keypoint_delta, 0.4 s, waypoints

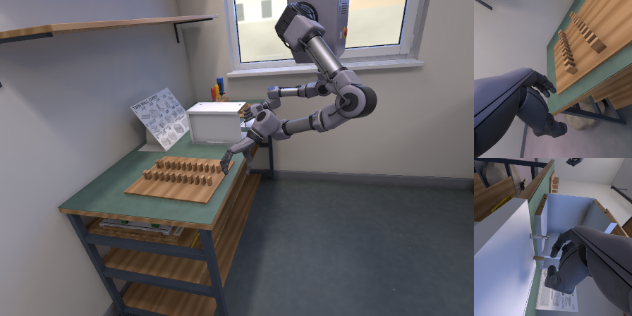R -16 564 1545, -85 48 23, -37 -23 -90, 7, tips 16 31 108, 22 62 109, 5 43 74, -11 40 66, -27 38 60. L -57 518 863, -14 92 -37, 99 13 -5, 65, tips 15 -6 124, 24 -87 125, 5 -87 125, -14 -86 122, -36 -87 109. Base. Camera 1417, -5 47 88, 99 11 0

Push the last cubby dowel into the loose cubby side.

R494499512511520493513522501t500500500i500500500m500500500r500500500l500500500 L500500501496499498505501497t500500500i500500500m500500500r500500500l499500499 B500500500
